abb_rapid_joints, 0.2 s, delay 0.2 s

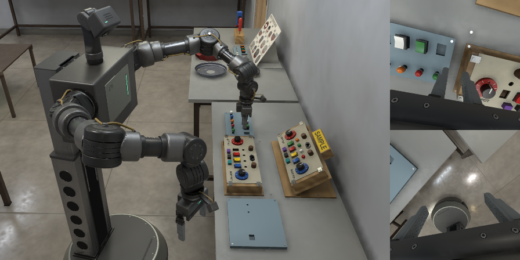R joints 115 46 -125 96 -72 15 -25, 535 -404 179, 0 0 -100, -32 -95 0, 110. L joints 100 34 -122 76 -66 14 -35, 601 364 94, 0 0 -100, 22 -98 0, 26. Torso joints 738. Camera 739 -1207 1069, -20 82 -54, 97 24 0
T_ROB_R: MoveAbsJ [114.7,46.3,-125.0,95.5,-71.8,14.9,-24.5], vmax, fine, tool0;
T_ROB_R: g_MoveTo 110.0;
T_ROB_L: MoveAbsJ [99.7,34.4,-122.3,75.7,-65.7,14.2,-35.1], vmax, fine, tool0;
T_ROB_L: g_MoveTo 26.3;
Set_torso [737.7];

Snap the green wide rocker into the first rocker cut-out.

T_ROB_R: MoveAbsJ [114.7,46.3,-125.0,95.5,-71.8,14.9,-24.6], vmax, fine, tool0;
T_ROB_L: MoveAbsJ [98.6,38.5,-126.1,66.8,-63.8,17.8,-46.9], vmax, fine, tool0;
